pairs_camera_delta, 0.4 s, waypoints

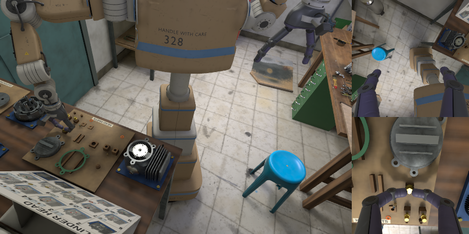R -489 55 925, -10 67 74, -93 -33 17, 7, tips 0 -14 130, 0 10 130. L 306 -167 604, -10 66 74, -99 0 -13, 126, tips 0 75 146, 0 -74 147. Base. Camera 790, 10 -66 -74

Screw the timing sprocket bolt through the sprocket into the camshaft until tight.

R: position x=+2 y=-5 z=-5 grip=-7 thumb thumb_x=+0 thumb_y=+9 thumb_z=-5 index index_x=+0 index_y=-11 index_z=-7 | L: position x=+0 y=+0 z=+0 rotation rx=+0.1 ry=+0.0 rz=+0.0
